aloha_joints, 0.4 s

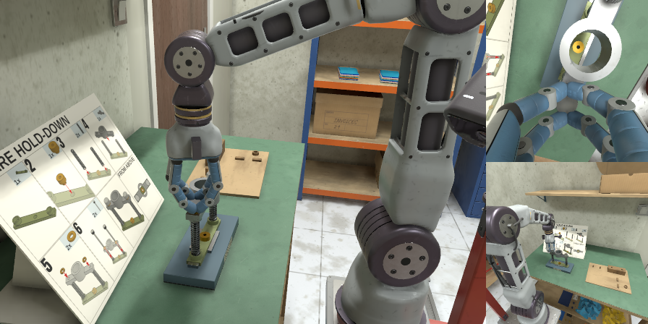R joints -9 -5 117 0 68 168, 681 59 153, -1 0 -100, -93 -37 1, 0, tips 19 -5 145, 18 6 145, -18 5 146, -18 -5 146. Torso joints 245. Base. Camera 491 690 533, 15 -90 -42, -98 -18 3
[-0.164, -0.081, 2.046, -0.003, 1.183, 2.928, 0.00, 0.019, -0.005, 0.145, 0.018, 0.006, 0.145, -0.018, 0.005, 0.146, -0.018, -0.005, 0.146, 0.245, 0.000, 0.000, 0.000]

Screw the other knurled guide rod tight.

[-0.164, -0.080, 2.046, -0.003, 1.181, 2.927, 0.13, 0.019, -0.016, 0.147, 0.018, 0.016, 0.147, -0.018, 0.016, 0.146, -0.018, -0.017, 0.147, 0.245, 0.000, 0.000, 0.000]
